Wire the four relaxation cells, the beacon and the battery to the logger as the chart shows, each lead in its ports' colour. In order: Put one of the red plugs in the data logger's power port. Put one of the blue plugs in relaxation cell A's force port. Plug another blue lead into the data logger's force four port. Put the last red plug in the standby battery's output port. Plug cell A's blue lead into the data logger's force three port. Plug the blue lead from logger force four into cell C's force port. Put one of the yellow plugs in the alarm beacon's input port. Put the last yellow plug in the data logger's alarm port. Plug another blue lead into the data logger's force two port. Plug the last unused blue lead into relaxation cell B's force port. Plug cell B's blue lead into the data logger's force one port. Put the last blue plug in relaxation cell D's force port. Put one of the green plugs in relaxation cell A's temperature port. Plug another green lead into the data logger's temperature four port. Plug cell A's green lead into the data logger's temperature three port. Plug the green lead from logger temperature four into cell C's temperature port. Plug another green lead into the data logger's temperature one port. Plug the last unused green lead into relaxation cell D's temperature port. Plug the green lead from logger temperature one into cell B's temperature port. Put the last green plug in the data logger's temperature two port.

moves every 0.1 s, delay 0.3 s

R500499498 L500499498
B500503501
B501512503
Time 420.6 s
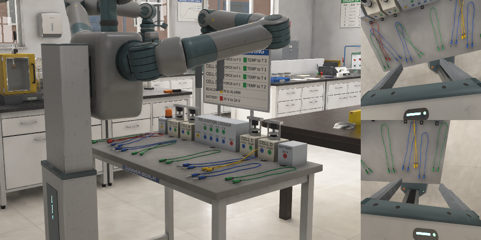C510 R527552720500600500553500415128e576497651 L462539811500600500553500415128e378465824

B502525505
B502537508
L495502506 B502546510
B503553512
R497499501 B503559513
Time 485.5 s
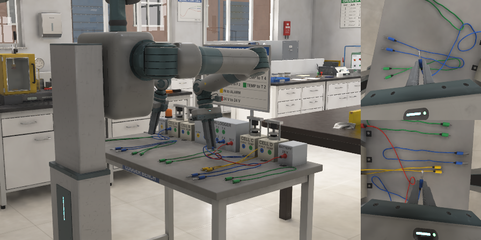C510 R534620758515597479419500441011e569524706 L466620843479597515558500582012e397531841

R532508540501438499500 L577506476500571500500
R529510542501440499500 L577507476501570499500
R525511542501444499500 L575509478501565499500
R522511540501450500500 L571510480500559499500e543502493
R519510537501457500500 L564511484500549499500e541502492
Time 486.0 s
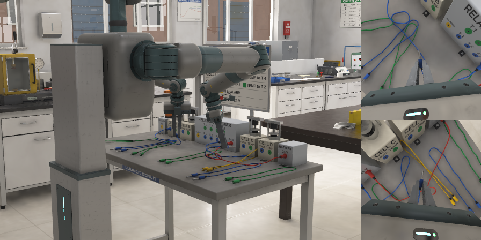C510 R549623773526597497491499400011e569522706 L498622834501597525600500496012e418532842

R517509532501465500500 L557510489500540499500
R515507525501475499500 L546509496500529499500
R513504519501484499500 L536506502500520499500
R510502512501491499500 L525503504
R507500507 L516501504
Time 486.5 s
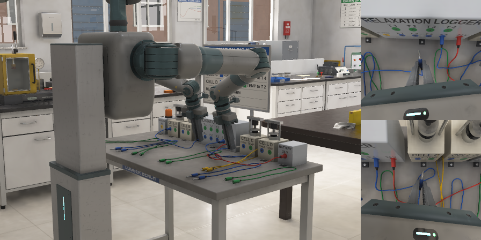C510 R558627788522597513552500414011e569525706 L524626828518597518571500430012e434532840

R504499503500498500500 L509500502
L504499501
hold
hold
hold
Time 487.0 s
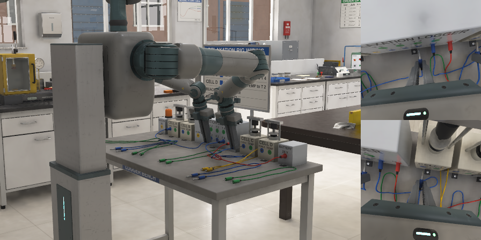C510 R562628793521596516561500421011e568527707 L533628829521597516561500421012e441533838

R504500502 L504498502
R508500505 L508498505
R509500506 L510499506
R509499506 L510499506
R510498507 L510499506
R512498508 L512498508
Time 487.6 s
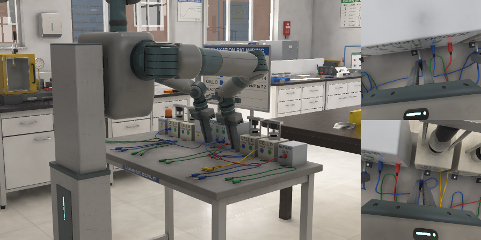C510 R563628794521596516561500421011e567527708 L534628830521597516562500421012e442534838

R515499509 L514498510501500500500
R515499510 L515498511
R516499510 L515498512
R516499510 L515498512
hold
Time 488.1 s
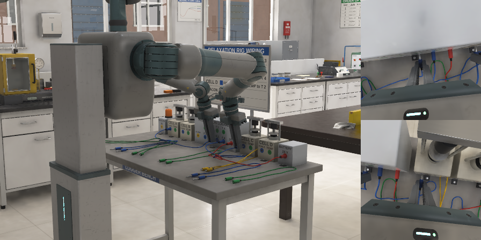C510 R566628797520597516561500421011e566529709 L539628833520597515561500421012e446534836

hold
R503499500 L502499502
R499499498 L499499499
R499499497 L498498499
R499499497
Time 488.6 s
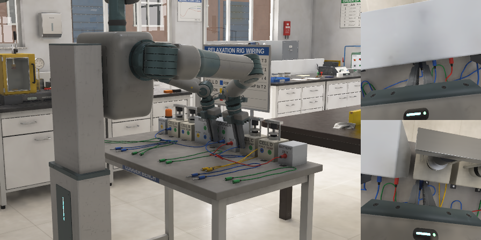C510 R570628800520597515561500421011e564531711 L542628836519597515561500421012e449535835

L499498499
hold
hold
R500499497500500500512 L499498499500500500512
hold
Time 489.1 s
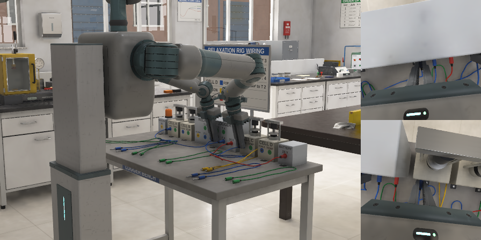C510 R570628800521597516561500421011e565530710 L542628836520597515561500421012e448534836

hold
hold
hold
hold
hold
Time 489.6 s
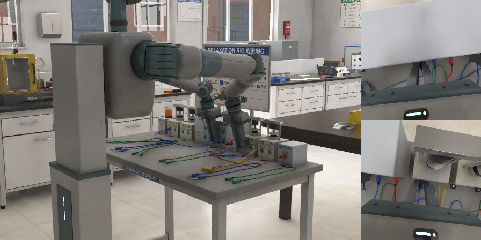C510 R570628799520597516561500421023e565530710 L542628836520597515561500421012e448534836

hold
R499497498
R498494498 L500497498
R496488496501501500500 L498494497
R493480493501502500500 L497490497501498499500
R490474484500505500500 L495486495501496500500
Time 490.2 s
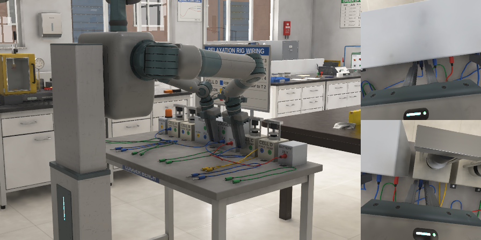C510 R570628799521597516561500421023e565530710 L541628836520597515561500421024e448534836

R487470474500509500500e511473488 L493482494500492500500
R487471459500515500500 L490479492500486500500
R490475444500521500500 L486477489500481500500
R495480429500528500500 L481476486500475500500
R501486416499535500500 L475476484500469500500e497488502
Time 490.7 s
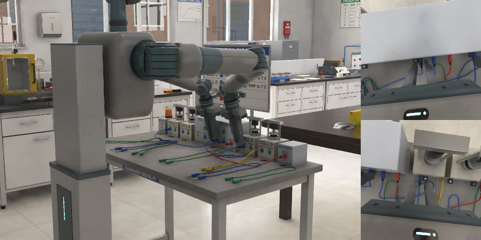C510 R567621796521596515557500418023e568523707 L540624835520597517564500423024e447532836

R507490407499542501500 L470479483500463500500e500488501
R512494403499548501500 L466481483500457500500e499491501
R516497401499553501500 L463484483500453501500
R519499401499555501500 L461486483500451501500
R520500400499556501500e522498435 L460489484500450501500
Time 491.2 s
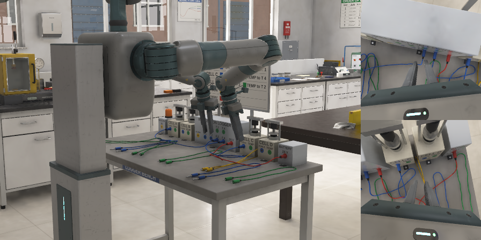C510 R565613769526596507522501402023e577513692 L532616830513597522587499450024e444528837

R522501400499557500500 L459490485500450500500
R523501401499557500500 L458491486500450500500
R524502402499557500500 L458492486500450500500
R526502403499557501500 L458493488500449501500
R527503403499557501500e502506410 L458494488500449501500e483503504
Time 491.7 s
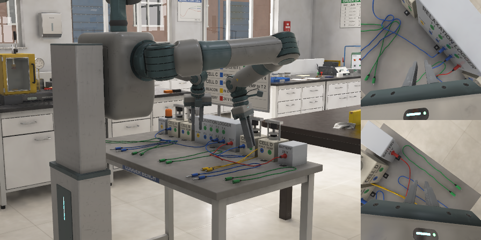C510 R573613730523597488451501413023e587511667 L517610824497597525599499515024e442527838

R527504403499556501500e496505409 L457495489500449501500e480502505
R528504404499556500500e489506408 L457495490500450500500e473501506
R528504406499556500500e483508410 L456496491500450501500
R528505407499556500500e477510413 L456497492500450501500
R528506411499554500500e473510420 L458498493499451501500
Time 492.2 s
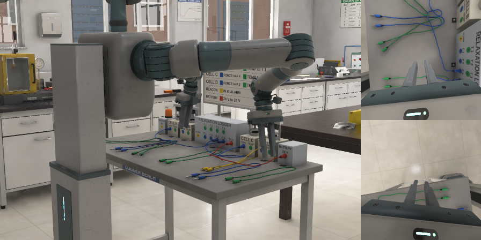C510 R584614692506597476403500474023e591513631 L501608819481597517566499575024e436528840

R526507417499551500500e471510429 L461500494499453500500
R524507427499547499500e473509443 L466501496500457500500
R521508437499541499500 L470503497500462500500
R518508447499535499500 L475506498500468500500
R515508458500528500500 L481508498500474500500
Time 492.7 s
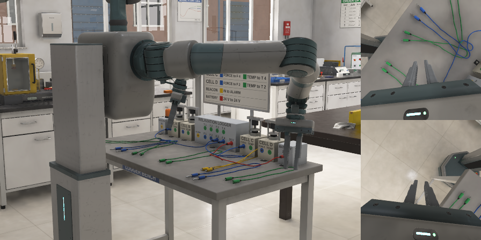C510 R596617655487597478412499548023e581516596 L484607816474597501503500600024e421529842

R511508469500522500500 L487508499500480500500
R507508479500515500500 L493507499500486500500
R503507488499509499500
L498503500500496500500
hold
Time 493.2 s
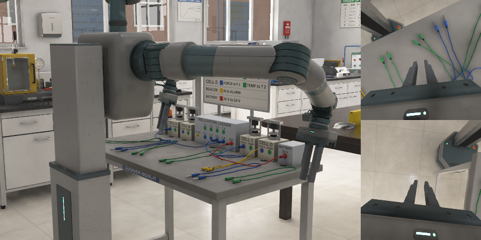C510 R603620634478597486445499584023e573520581 L475609815477597490460500592024e409530843

hold
R499499500500500500500
hold
hold
hold
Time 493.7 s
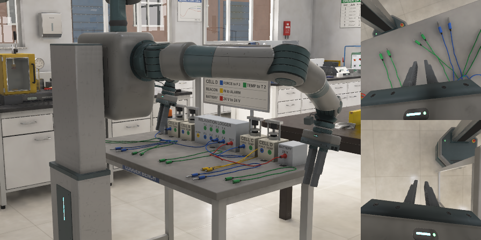C510 R605622631477597487452500588023e572520579 L474611815477597488453500588024e408531842

hold
R498498500
R498498501 L498500501
hold
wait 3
B500502500
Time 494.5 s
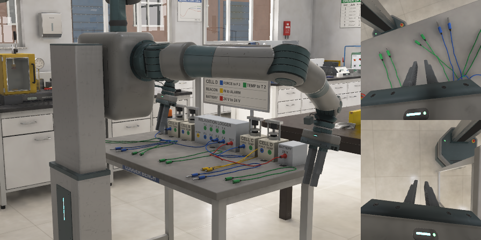C510 R604622632477597487452500588023e572520579 L474611815477597488454500589024e407531842

B500507500
B500515500
B500524499
B500533499
B500540499
B500546499
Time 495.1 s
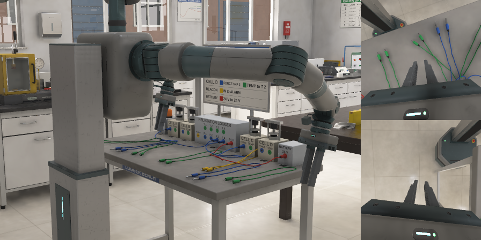C510 R602623635477597488452500588023e570520582 L472611818477597489454499589024e405531845

B500552499
B500558499
B500562499
B500566499
B500569499
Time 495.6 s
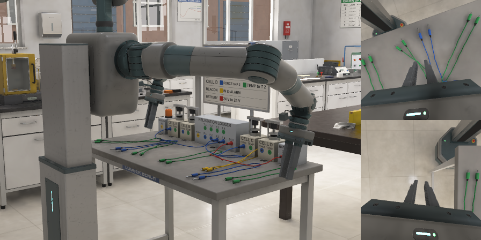C510 R587622654477597488452500588023e556520599 L457611838477597488454500589024e392531863

B500571499
B499571499
B499571498
B500569498
B500567499
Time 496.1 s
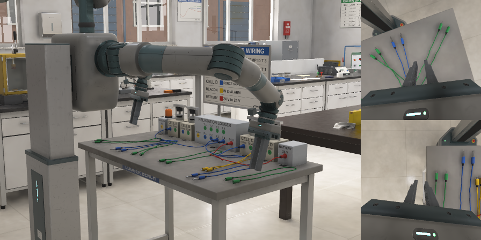C510 R565622683477597488453500588023e534520627 L436611867477597488454500589024e371531892

B500564499
B500560499
B500555499
B500549499
B500542499
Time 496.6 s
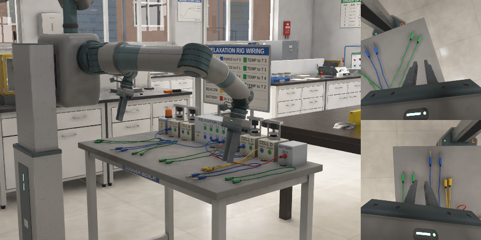C510 R544622708477597488453500588023e511520656 L416611893477597488455500589024e350531921

B500535500
B500527500
B500519500
B500511500
hold
